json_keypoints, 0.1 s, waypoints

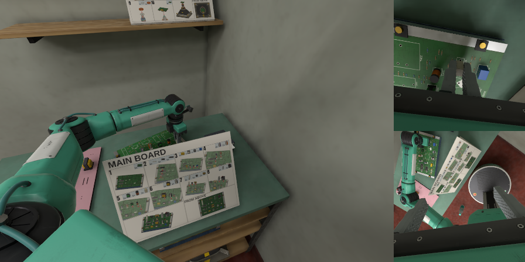R 459 76 1499, 8 18 -98, -4 -98 -19, 110. L 649 413 846, 0 0 -100, -45 -89 0, 11. Base. Camera 131 41 1442, 68 35 -65, 45 -89 0
{"right": {"points": [449.8, 53.7, 1616.4, 461.7, 139.5, 1510.9, 456.9, 11.8, 1486.7]}, "left": {"points": [648.8, 412.1, 966.4, 641.9, 398.8, 846.4, 655.7, 426.3, 846.5]}, "base": [0.0, 0.0, 0.000]}

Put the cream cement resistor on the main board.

{"right": {"points": [449.7, 54.5, 1616.7, 461.3, 139.4, 1510.5, 456.7, 11.5, 1487.3]}, "left": {"points": [647.4, 412.0, 963.0, 642.9, 403.5, 843.0, 652.0, 421.5, 843.0]}}
